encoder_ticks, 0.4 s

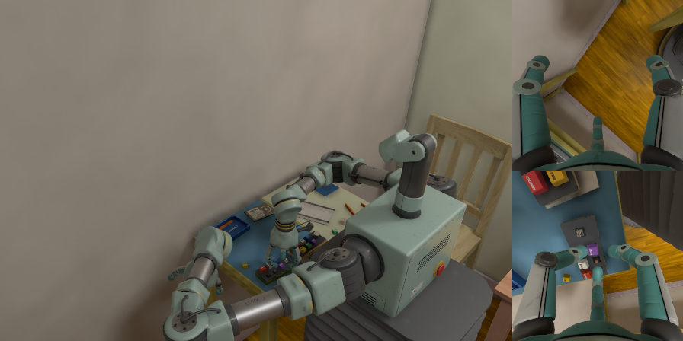R joints 77 7 -89 111 -141 116 113, 369 45 57, 1 -1 -100, -66 75 -1, 35, tips 0 -26 146, 22 13 147, -22 13 147. L joints 70 73 -74 131 -149 107 -87, 418 369 105, 30 12 -95, -32 -92 -21, 142, tips 0 82 147, 71 -41 147, -71 -41 147. Torso joints 342. Base. Camera -406 955 1211, 58 -59 -56, -70 -72 2
2927,2127,1032,3306,443,3364,3337,35,0,-26,146,22,13,147,-22,13,147,2845,2877,1209,3542,356,3264,1058,142,0,82,147,71,-41,147,-71,-41,147,342,0,0,2048

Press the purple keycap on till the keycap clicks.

2910,2106,1028,3301,432,3359,3355,36,0,-25,146,22,13,147,-22,13,147,2845,2877,1209,3542,356,3265,1058,142,0,82,147,71,-41,147,-71,-41,147,342,0,0,2048
